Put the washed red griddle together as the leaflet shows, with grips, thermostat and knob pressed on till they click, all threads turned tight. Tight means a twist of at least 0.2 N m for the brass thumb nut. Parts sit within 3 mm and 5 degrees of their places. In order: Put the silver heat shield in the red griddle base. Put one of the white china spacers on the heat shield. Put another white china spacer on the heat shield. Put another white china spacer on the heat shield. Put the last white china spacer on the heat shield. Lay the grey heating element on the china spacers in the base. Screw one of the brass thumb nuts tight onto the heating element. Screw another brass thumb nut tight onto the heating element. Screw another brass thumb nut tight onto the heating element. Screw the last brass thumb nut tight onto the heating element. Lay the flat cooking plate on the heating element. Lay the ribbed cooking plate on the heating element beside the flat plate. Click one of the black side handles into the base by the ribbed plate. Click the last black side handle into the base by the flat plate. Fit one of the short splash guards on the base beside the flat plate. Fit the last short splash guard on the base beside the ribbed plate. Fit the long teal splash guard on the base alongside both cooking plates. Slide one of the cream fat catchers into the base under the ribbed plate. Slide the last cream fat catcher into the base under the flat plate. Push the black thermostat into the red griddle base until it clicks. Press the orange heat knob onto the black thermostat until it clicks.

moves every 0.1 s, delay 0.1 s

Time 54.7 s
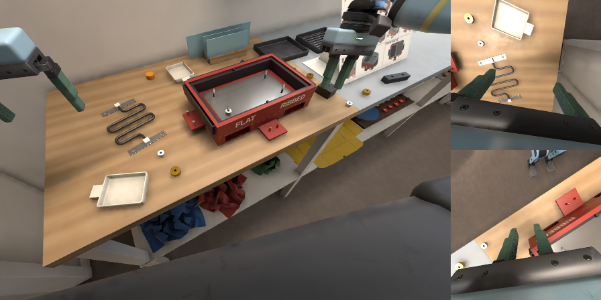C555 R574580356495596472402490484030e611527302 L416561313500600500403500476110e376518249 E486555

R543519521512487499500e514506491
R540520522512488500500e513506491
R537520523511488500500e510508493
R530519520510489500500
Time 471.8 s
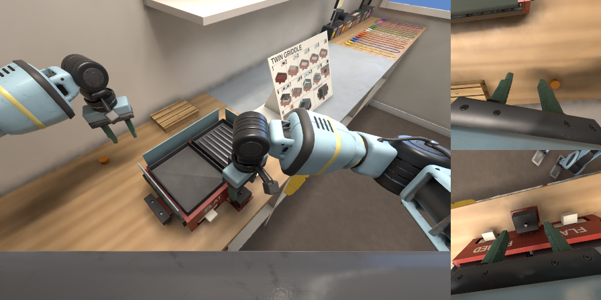C550 R513620312499600500429500430066e588572300 L416610351500600500410500457048e381554285 E500550

L456525500500508500500
L456525500500508500500
L461524499500508500500
L466519499500507501500
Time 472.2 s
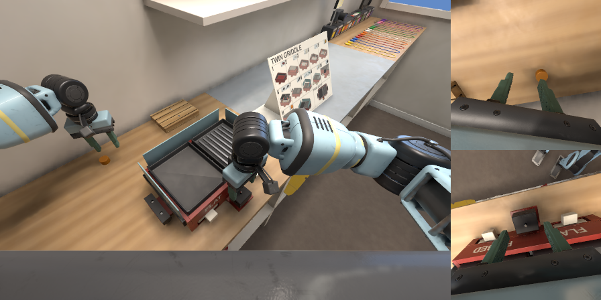C550 R513620312499600500429499430066e588572300 L397621351500600500405500468048e375557279 E500550

L476513500500504501500
L485509500500503500500
L493504500
hold
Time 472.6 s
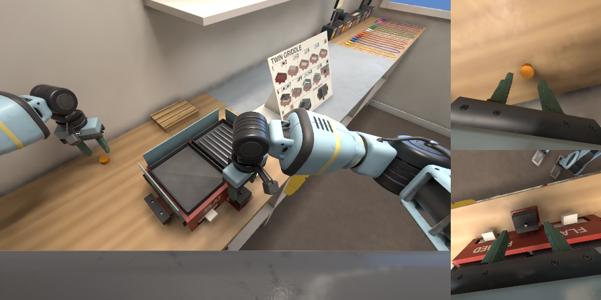C550 R513620312499600500429500430066e588572300 L388626351500600500403500474048e374559276 E500550

hold
L500510499
L499519498
L499521498
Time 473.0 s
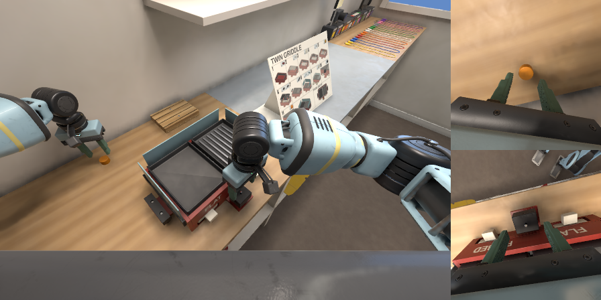C550 R513620312499600500429500430066e588572300 L387629350500600500403500475048e374560276 E500550

L499517499
L500515499500499500500
L500512500
L500507500e501499502
